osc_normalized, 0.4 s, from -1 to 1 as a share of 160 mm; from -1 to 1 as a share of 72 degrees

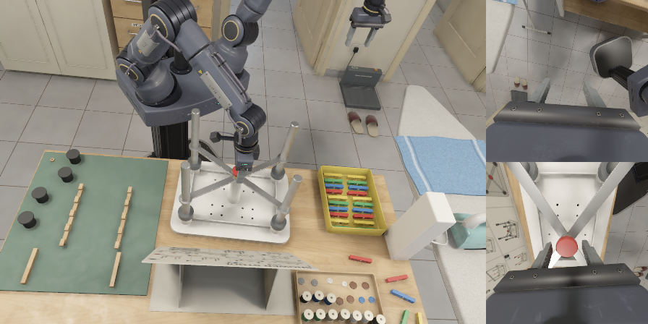R 518 -97 188, 1 -1 -100, -84 54 -1, 58. L 365 506 382, 0 0 -100, -46 -89 0, 65. Base. Camera 981 -544 1061, -44 43 -79, 57 81 13

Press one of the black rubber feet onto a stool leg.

[-0.018, -0.013, 0.158, 0.006, 0.001, 0.021, -0.13, 0.000, 0.000, 0.000, 0.000, 0.000, 0.000, -0.19, 0.000, 0.000, 0.000]
